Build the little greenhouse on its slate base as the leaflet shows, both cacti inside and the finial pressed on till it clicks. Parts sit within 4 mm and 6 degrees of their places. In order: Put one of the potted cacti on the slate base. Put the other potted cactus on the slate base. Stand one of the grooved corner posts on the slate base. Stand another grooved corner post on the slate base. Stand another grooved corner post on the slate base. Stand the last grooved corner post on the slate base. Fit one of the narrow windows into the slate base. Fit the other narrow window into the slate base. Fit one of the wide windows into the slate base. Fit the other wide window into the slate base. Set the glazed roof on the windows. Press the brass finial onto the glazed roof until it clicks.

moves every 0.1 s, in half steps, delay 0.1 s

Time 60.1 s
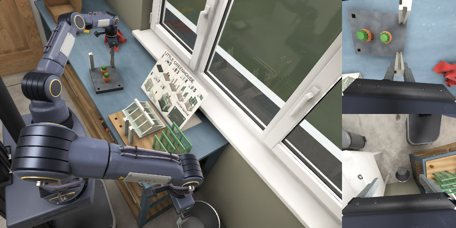C549 R532688315500600500457500590110e461597302 L442738565500600501461499592021e410653498

L500508497
L500508497
L500508497
L499508499
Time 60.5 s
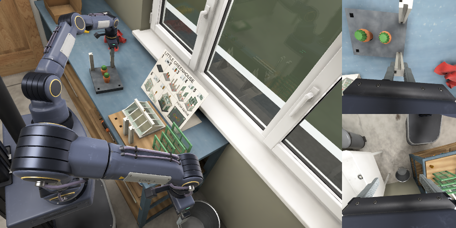C549 R532688315500600500457500590110e461597302 L442740565500600501461499592021e410654498

L499508499
hold
L500500497
hold
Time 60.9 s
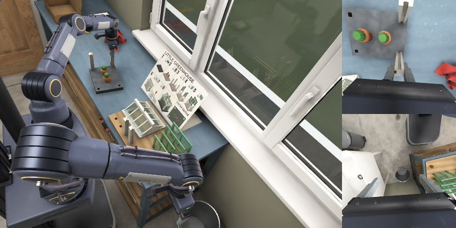C549 R532688315500600500457500590110e461597302 L442742565500600500461500592021e410655498

hold
L499500499499500499514
hold
hold
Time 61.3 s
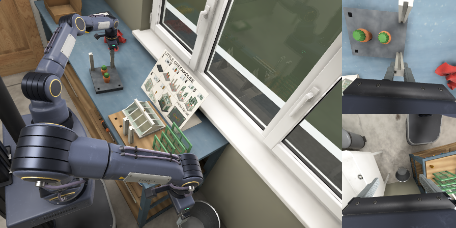C549 R532688315500600500457500590110e461597302 L442742565500600500461500592021e411656498

hold
hold
hold
L499484496
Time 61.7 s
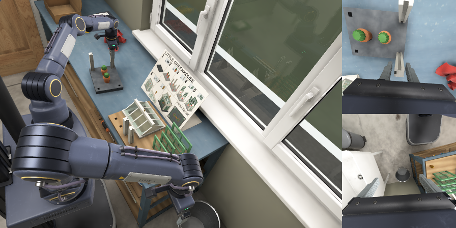C549 R532688315500600500457500590110e461597302 L442742565500600500461500592035e410656498

L499466496
L499440499
L500414497
L504410479500498500500
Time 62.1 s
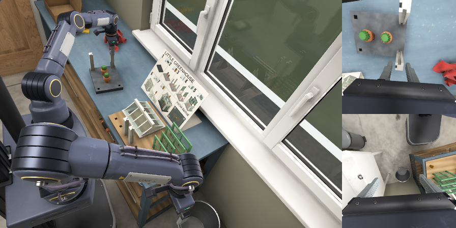C549 R532688316500600500457500590110e461597302 L442730565500600500461500592035e410649496

L513430448
L521458421500496500500
L527484404500496500500
L528500400500496500500
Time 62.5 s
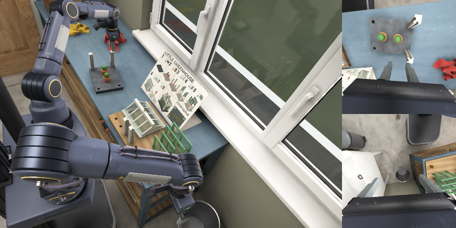C549 R532688315500600500457500590110e461597302 L446720549500600500459500591035e407631488

L528504400500496500500
L529504399499496501500
L528504400497496500500e498464469
L528504400499496499500e498468472
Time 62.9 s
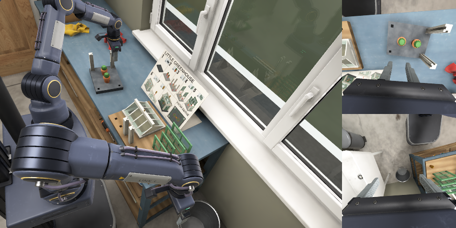C549 R532688315500600500457500590110e461598302 L453722528500600500456500590035e406621480

L528504397500496500500
L528504400500496500500
L530506399
L528504400497496500500
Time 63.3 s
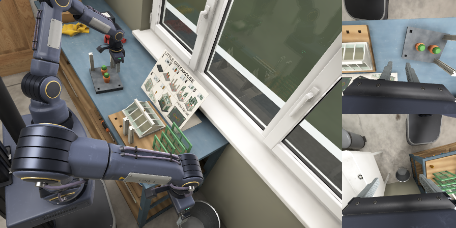C549 R532688315500600500457500590110e461598302 L459723506500600501454499589035e408614473

L528504397
L527504398500496500500
L527504401500496500500
L528504400499496499500
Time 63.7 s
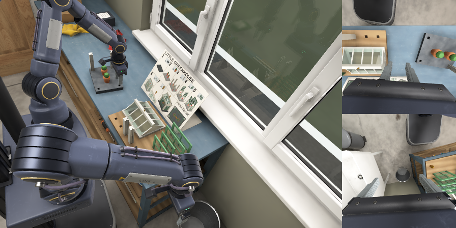C549 R532688315500600500457500590110e461598302 L465724484500600500451500587035e412610468

L529506399499496499500e527496488
L529506399500496500500
L528504400500496500500
L527504401500496500500
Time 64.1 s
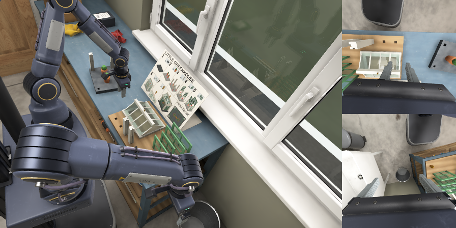C549 R532688315500600500457500590110e461597302 L472726461500600501448499585035e419609464

L528504400499496499500
L528504400497496500500
L527506401499496501500
L522510417500496500500
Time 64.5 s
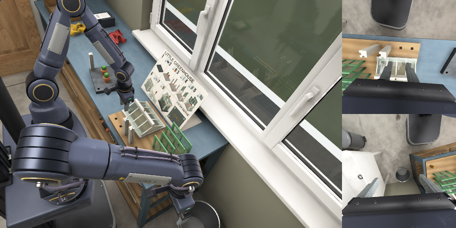C549 R532688315500600500457500590110e461597302 L479727439500600500445499584035e431609458

L515514446
L507512470
L502506490
hold
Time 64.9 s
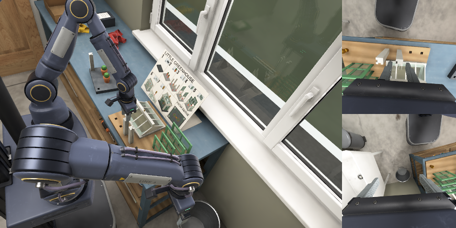C549 R532688315500600500457500590110e461597302 L481729432500600500444500583035e437610454

hold
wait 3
L497500503
hold
hold
